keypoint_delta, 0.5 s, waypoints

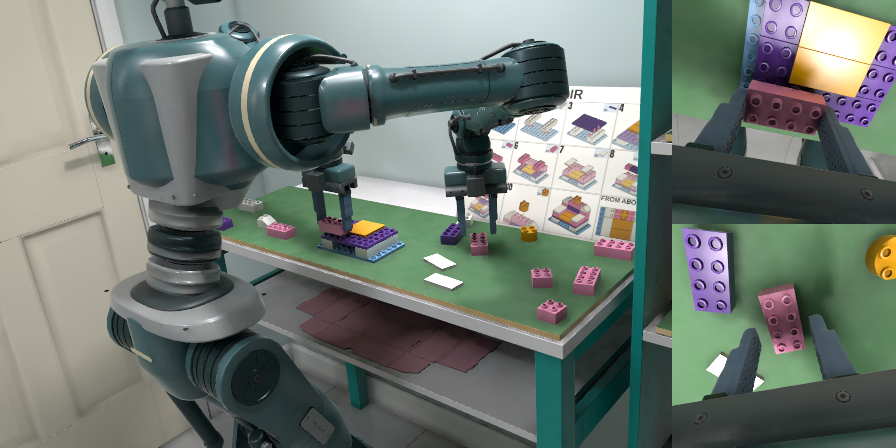R 215 475 1172, 0 100 -1, 99 -1 -16, 45. L -60 455 1247, 0 100 0, 72 0 -70, 62. Base. Camera 531, -4 35 94, 99 12 0

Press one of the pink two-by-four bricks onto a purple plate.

R500500500 L500506501494500507507500493 B500500500
